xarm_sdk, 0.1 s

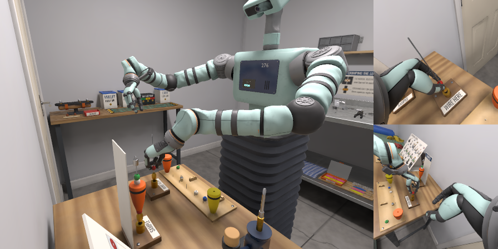R 541 -186 249, -24 35 -91, 82 57 0, 12, tips 13 22 104, 13 57 106, 5 37 63. L 570 -5 94, -6 -35 -93, -98 17 0, 3, tips 13 -27 105, 13 -49 106, 5 -37 57. Base. Camera 812 530 407, -55 -79 -28, -82 57 1
right.set_servo_cartesian([540.6, -185.7, 249.4, -179.8, -25.1, 124.5])
right.set_gripper_position(131)
right.move_thumb(12.7, 21.9, 104.4)
right.move_index(12.6, 57.0, 105.6)
right.move_middle(5.1, 36.7, 62.8)
left.set_servo_cartesian([570.1, -4.8, 94.2, -179.9, -21.1, -100.0])
left.set_gripper_position(32)
left.move_thumb(13.5, -27.3, 105.0)
left.move_index(13.5, -49.0, 105.6)
left.move_middle(5.2, -36.8, 57.2)
base.move(0.0, 0.0, 0.0)

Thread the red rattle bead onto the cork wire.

right.set_servo_cartesian([540.6, -185.9, 249.4, -179.8, -25.1, 124.5])
right.set_gripper_position(128)
right.move_thumb(12.5, 21.6, 104.4)
right.move_index(12.9, 56.7, 104.9)
right.move_middle(5.1, 36.7, 62.9)
left.set_servo_cartesian([570.4, -4.9, 84.5, -179.8, -21.1, -100.0])
left.set_gripper_position(0)
left.move_thumb(13.9, -33.5, 103.6)
left.move_index(14.1, -42.5, 103.9)
left.move_middle(5.1, -36.7, 57.0)
base.move(0.1, -0.2, 0.0)
